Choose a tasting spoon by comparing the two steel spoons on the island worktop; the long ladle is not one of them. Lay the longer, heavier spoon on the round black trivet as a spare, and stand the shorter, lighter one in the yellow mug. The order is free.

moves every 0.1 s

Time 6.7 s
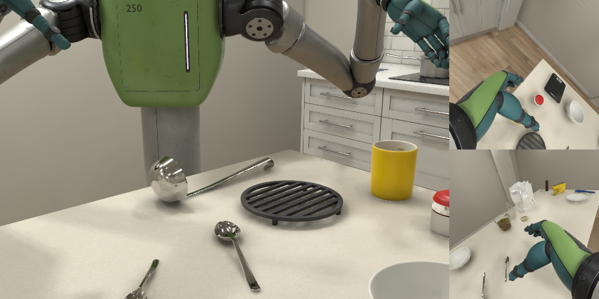C516 R441511417564566460451495413096t515488623i521606624m504606625r487607622l472604602e368541489 L598517483472551418408461507096t515512623i521394624m504394625r487393622l472396602e594549579

hold
Lm500502500
Li498500500m500519499r500511501l500502501
Li496500500m500544485r500542494l502524507
Li495500500m502555462r502563467l506554496
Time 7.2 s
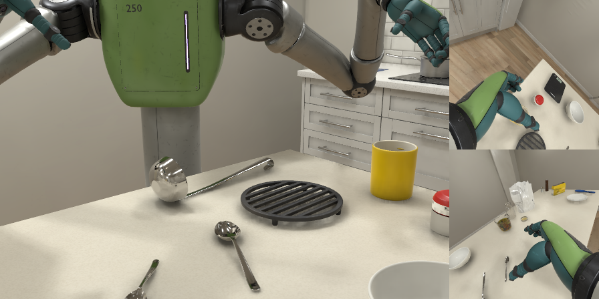C516 R441511417564566460451495413096t515488623i521606624m504606625r487607622l472604602e368541489 L597517483472551418408461507091t515512623i519394624m504417622r487410622l472403606e594549579

Lm502541456r503550448l507561468
Li498500500m502517469r502523457l505538455
Ll501511465
Lm500501494l500500486
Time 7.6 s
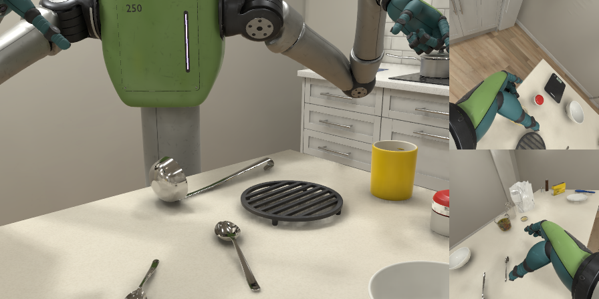C516 R441511417564566460451495413096t515488623i521606624m504606625r487607622l472604602e368541489 L598517483472551418408461507071t515512623i515395624m506456578r490461570l478462564e594549579

Lm500500496r500500498l501500497
Lr500500498l501500498
L498501498500502500500r500500498
L495502494501505499500r500500498
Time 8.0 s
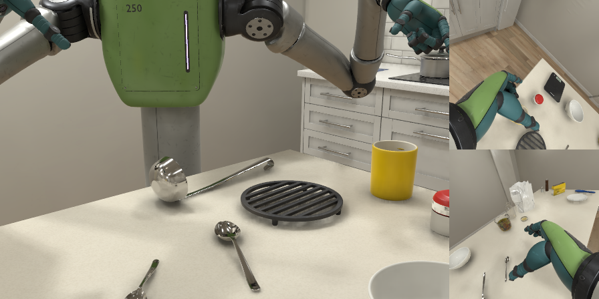C516 R441511417564566460451495413096t515488623i521606624m504606625r487607622l472604602e368541489 L597518482470551419408461509072t515512623i515394624m506456575r490461568l479462561e594549579

L492504491501508498500l500500499e502503492
L488505488501510497500e501507488
L485506485501514496500r500499499l500499499e502506485
L481506482502517495500e503505484
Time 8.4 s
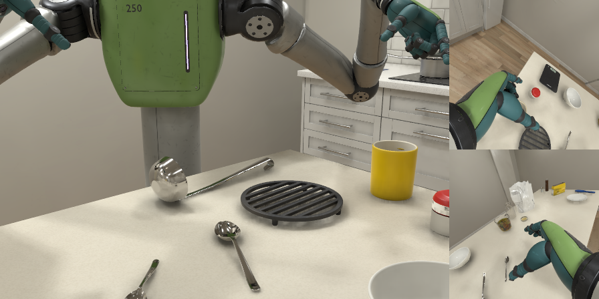C516 R441511417564566460451495413096t515488623i521606624m504606625r487607622l472604602e368541489 L591520476459554427410466525072t515512623i515394624m506456575r490460567l479461560e595551574

L478506480501520494500r500499499e504505481
L474506478500522493500e503506478
L470506478500524491500e503506475
L467505477499527489500e504504474
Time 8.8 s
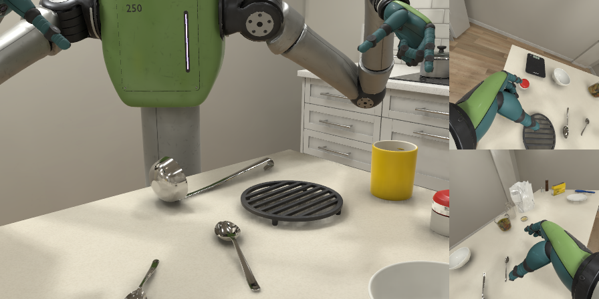C516 R441511417564566460451495413096t515488623i521606624m504606625r487607622l472604602e368541489 L578523467443561445420476556072t515512623i515394624m506456575r490460566l479461560e596553565

L464505477498529488500e504503472
L463504478496530487500e503502471
L461503479495532486500e503501469
L460503480494532485500e503498468
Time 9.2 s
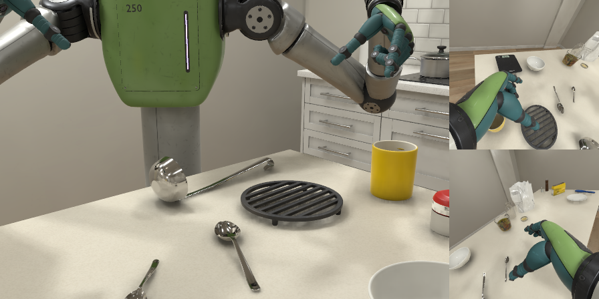C516 R441511417564566460451495413096t515488623i521606624m504606625r487607622l472604602e368541489 L561525459436571470452494588072t515512623i515394624m506456575r490460566l479461560e598553551

L460502483492532484500e503496469
L461502485490533483500e503494469
L462503485489533482500e503492469
L463503487488532482500e503490470
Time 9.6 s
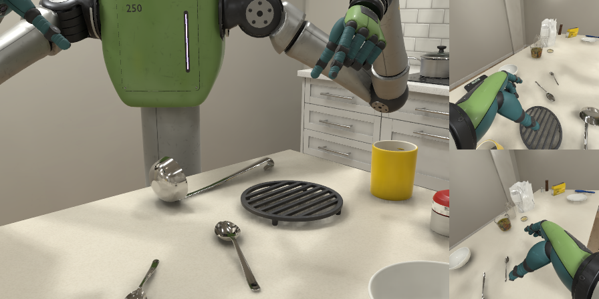C516 R441511417564566460451495413096t515488623i521606624m504606625r487607622l472604602e368541489 L544527453447584488502515599072t515512623i515394624m506456575r490460566l479461560e600550537

L466503489487532482500e503488472
L468504490486531482500e503486474
L471505491486530483500
L475506492486528484500
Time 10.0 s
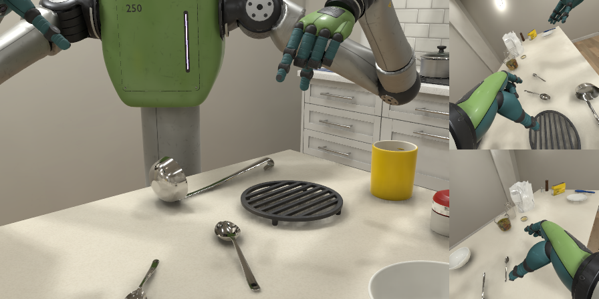C516 R441511417564566460451495413096t515488623i521606624m504606625r487607622l472604602e368541489 L531529449467594491551526582072t515512623i515394624m506456575r490460566l479461560e602543526

L479507491485528484500e502483481
L482508491485527485500e504481484
L486508492486524486500e504481486
L489508493487522487500e503482488
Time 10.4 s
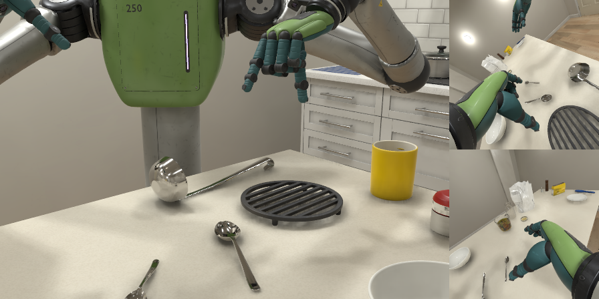C516 R441511417564566460451495413096t515488623i521606624m504606625r487607622l472604602e368541489 L524533444484596479583524549072t515512623i515394624m506456575r490460566l479461560e603535518

L492508492487520487500e504481491
L495509492488519488500e504482493
L498508492489518490500e504483495
L499508493490516491500e503484497
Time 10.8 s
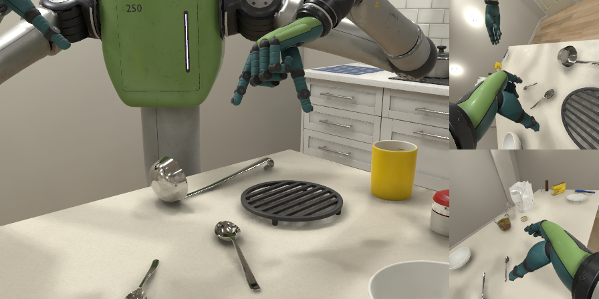C516 R441511417564566460451495413096t515488623i521606624m504606625r487607622l472604602e368541489 L523536440493594466597515520072t515512623i515394624m506456575r490460566l479461560e605527514

L501507494491513492500e503486498
L502507494491512493500e503487499
L503506494492510494500e503489500
L503505495494508495500e502491499
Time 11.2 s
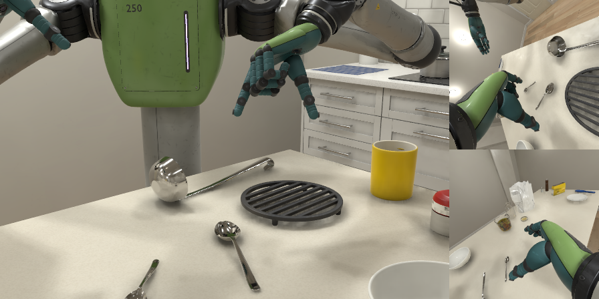C516 R441511417564566460451495413096t515488623i521606624m504606625r487607622l472604602e368541489 L523539437496589455600506502072t515512623i515394624m506456575r490460566l479461560e606522514

L502504496495507496500e501492499
L503503497496506496500e501493500
L502502497497504497500e501495500
L501502498498502499500
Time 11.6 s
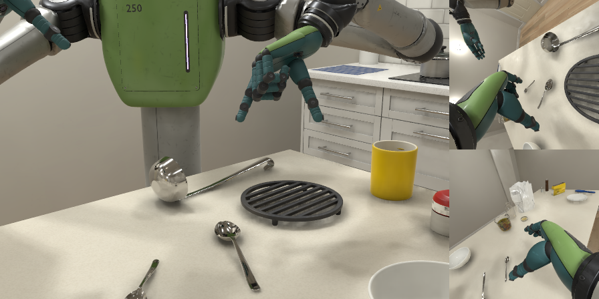C516 R441511417564566460451495413096t515488623i521606624m504606625r487607622l472604602e368541489 L524540436497587450600500494072t515512623i515394624m506456575r490460566l479461560e606519513

L500501499499501500500
hold
L500500500
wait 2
L496506497500498499500t500495501i500505501
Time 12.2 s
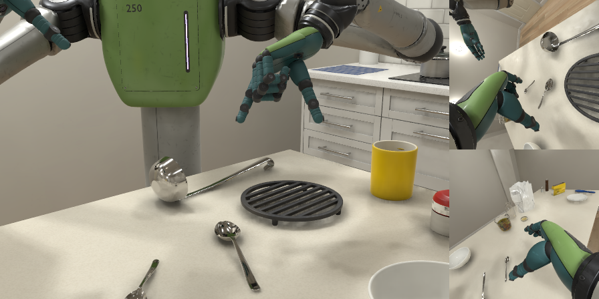C516 R441511417564566460451495413096t515488623i521606624m504606625r487607622l472604602e368541489 L525541436496586450600500493072t515512623i515394624m506456575r490460566l479461560e606519514

L491513493500496499500t500489502i500510502
L488518491500495500500t500489501i500512501
L487520490500494500500t500489499i500513495
L486522489499493500500t500490494i500511491
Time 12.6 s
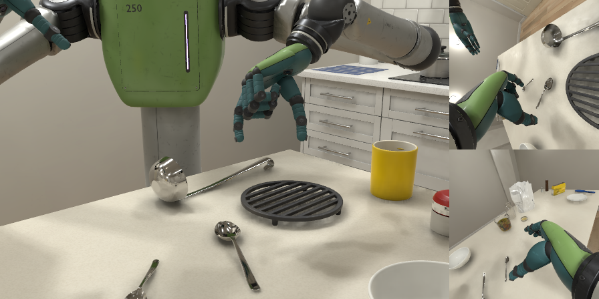C516 R441511417564566460451495413096t515488623i521606624m504606625r487607622l472604602e368541489 L521547433500587450600500499054t515501625i515407625m506456575r490460566l479461560e604523509

L484524488499492500500t500489487i500511484
L485524488499492500500t500490485i499504492
L485524488499493500500t500495491i500503493
L486524489499494500500t499498498i500502498
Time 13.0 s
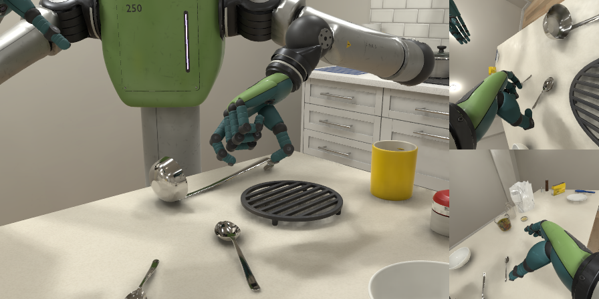C516 R441511417564566460451495413096t515488623i521606624m504606625r487607622l472604602e368541489 L514558427506586450599500512033t516486610i515419611m506456575r490460566l479461560e599530504

L487524490500494500500t500497501i501506498m500500498r500500498l500500498
L489523491500494500500t500499498i500500499m500500499r500500499l500500499
L489523492499495500500
L493522494499497500500m500500501r500500501l500500501
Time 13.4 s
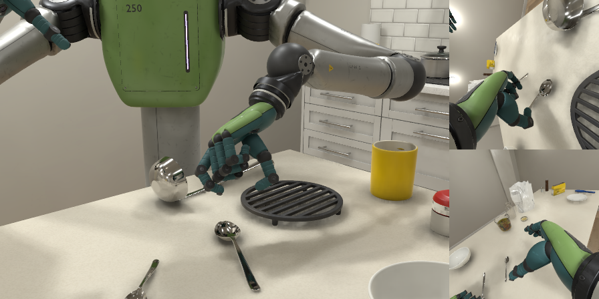C516 R441511417564566460451495413096t515488623i521606624m504606625r487607622l472604602e368541489 L508569423511586450598500520031t515485609i516422609m506456573r490460565l478461559e594537500

L496521496500498500500i500499500
L498518498
L499516499
L499515500
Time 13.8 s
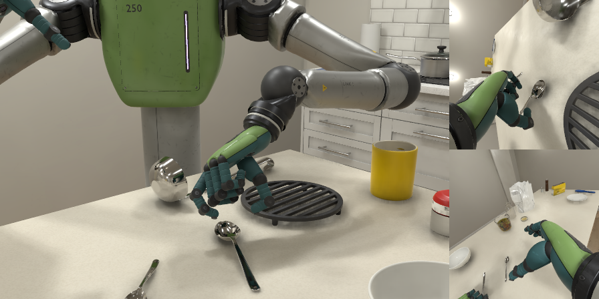C516 R441511417564566460451495413096t515488623i521606624m504606625r487607622l472604602e368541489 L507577421512586450598500522032t515485608i516421609m506456574r490460566l478461560e592541500

L500512500
L500507500
hold
L500500500500499500500
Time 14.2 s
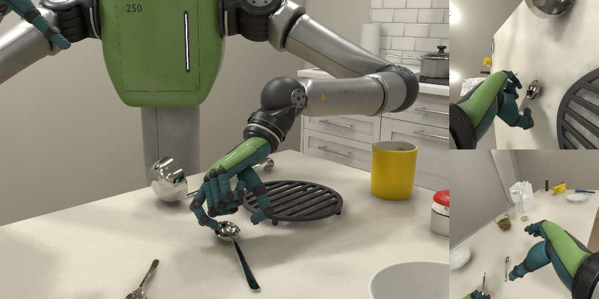C516 R441511417564566460451495413096t515488623i521606624m504606625r487607622l472604602e368541489 L507580421512586450598500522032t515485608i516421609m506456574r490460566l478461560e591542501

hold
hold
hold
L499502501
L498504502
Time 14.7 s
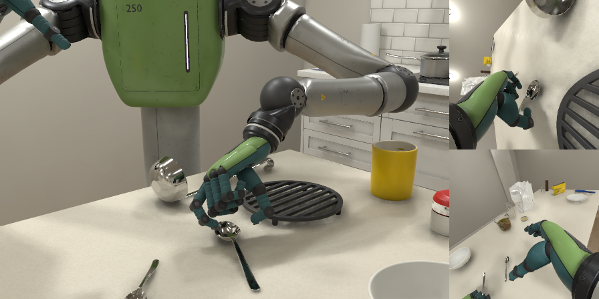C516 R441511417564566460451495413096t515488623i521606624m504606625r487607622l472604602e368541489 L507581422512586450597500523032t515485608i516421609m506456574r490460566l478461560e591542501

L497504502
L497504502499500500500
L498504502
L498505502
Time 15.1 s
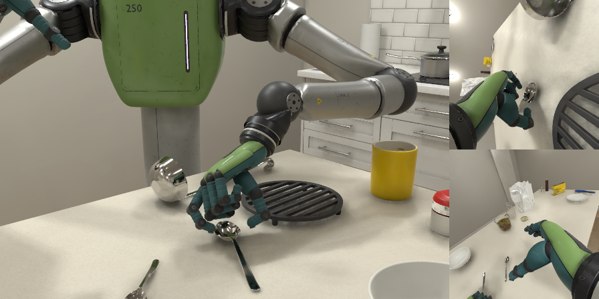C516 R441511417564566460451495413096t515488623i521606624m504606625r487607622l472604602e368541489 L506582422512586450597500523032t515485608i516421609m506456574r490460566l478461560e591543502

L498505502
L498505502
L498505501
L499505500
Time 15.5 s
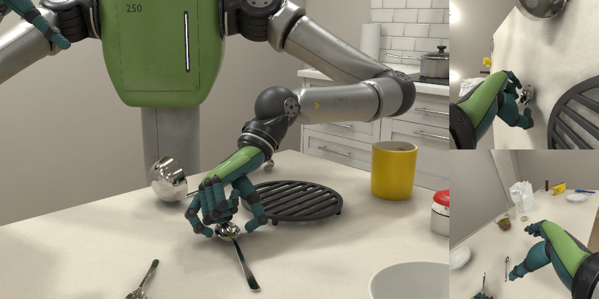C516 R441511417564566460451495413096t515488623i521606624m504606625r487607622l472604602e368541489 L505585423512586450597500523032t515485608i516421609m506456574r490460566l478461560e590545502

L500505500
L500505500
L500505500
L500506500
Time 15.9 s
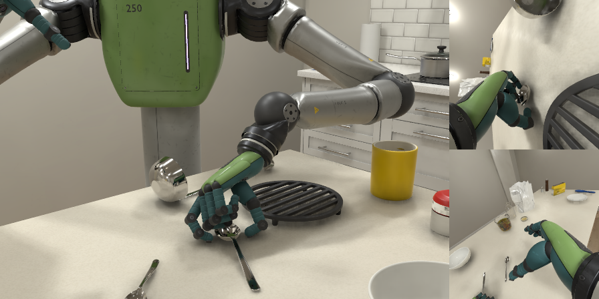C516 R441511417564566460451495413096t515488623i521606624m504606625r487607622l472604602e368541489 L505587423512585449597500523032t515485608i516421609m506456574r490460566l478461560e590545502

L500500500
hold
hold
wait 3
Lt501498499i500502499
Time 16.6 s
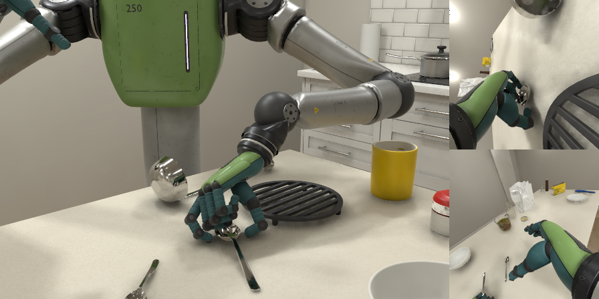C516 R441511417564566460451495413096t515488623i521606624m504606625r487607622l472604602e368541489 L505587423512586450597500523032t515485608i516421609m506456574r490460566l478461560e590545502

Lt501495498i501505499
hold
Lt501496499i501504499
Lt501496500i501505500
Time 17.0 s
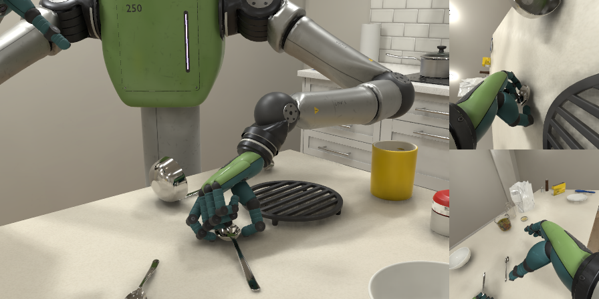C516 R441511417564566460451495413096t515488623i521606624m504606625r487607622l472604602e368541489 L505587423512586450597500523024t516480606i517426607m506456574r490460566l478461560e590545502

Li500505500
Li500505500
L500501500t500501500i500501500
Lt499499499i500502499m500500498r500500498l501500498
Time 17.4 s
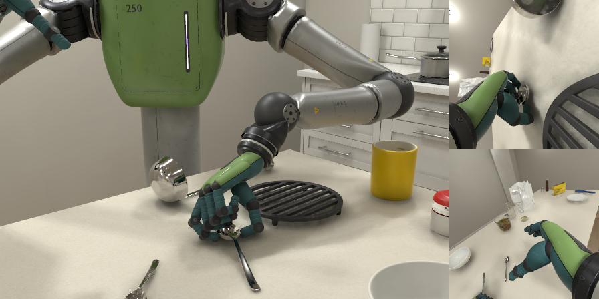C516 R441511417564566460451495413096t515488623i521606624m504606625r487607622l472604602e368541489 L505587423512586450597500523020t517479607i517430608m506456574r490460566l478461560e590545502

Lt499497499i500503499m500500497r500500497
Lt500499499i500501499m500500497l501500497
L500501500t500498500i500503500m500500497r500500497
Lm500500497r500500497l500500498
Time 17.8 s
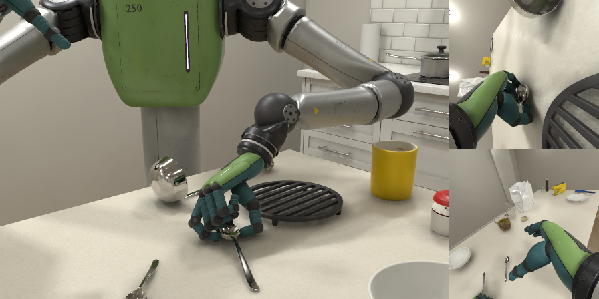C516 R441511417564566460451495413096t515488623i521606624m504606625r487607622l472604602e368541489 L505587423512586450597500523018t517477606i517432607m506456570r490460562l479461556e590545502

Lt500498500m500500497l500500498
Lt500498500i500502500m500500497r500499498l500499498
Lt500497499i500503499m500500497r500499498
Lm500500497r500499498l500499498
Lt501497499i501504499r500499497l500499498
Lt501499499m500499498l500499498
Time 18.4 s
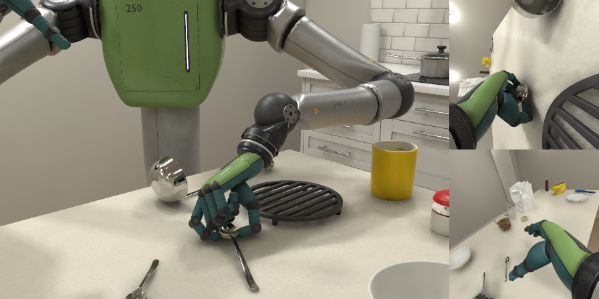C516 R441511417564566460451495413096t515488623i521606624m504606625r487607622l472604602e368541489 L505587423512586450597500523015t517475606i517433607m506456565r490459559l478459553e590545502

Lt500498499m500499498l500499498
Lt500497499r500499499
Li500504498
Lt500495499i501507498r499499499
Lr499499499
Lt500496499i501506499m500500499
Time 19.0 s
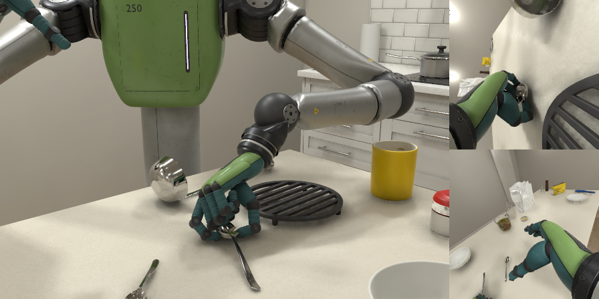C516 R441511417564566460451495413096t515488623i521606624m504606625r487607622l472604602e368541489 L505587423512586450597500523014t517474606i518434607m506455563r490458556l478458551e590545502

Lt500495499
Li501506498
hold
hold
L500497500
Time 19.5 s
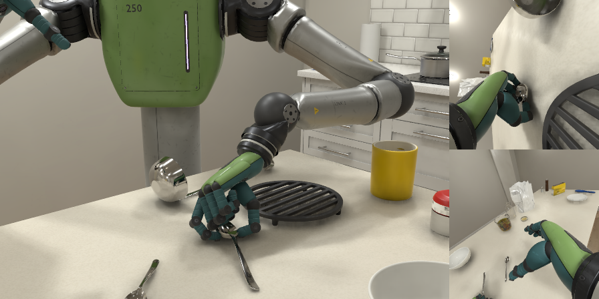C516 R441511417564566460451495413096t515488623i521606624m504606625r487607622l472604602e368541489 L505587423512586450597500523014t517474606i518434607m506455563r490457556l478458551e590545502

L500494500
L500489500
L500486500
L500481499
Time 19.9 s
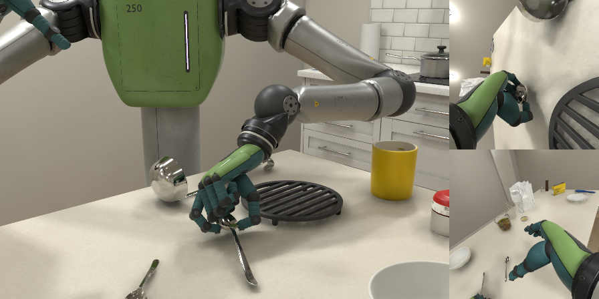C516 R441511417564566460451495413096t515488623i521606624m504606625r487607622l472604602e368541489 L505583423512586450597500523014t517474607i518434607m506455563r490457556l478458551e591544502

L500478500
L500477500
L500478500
L500487500
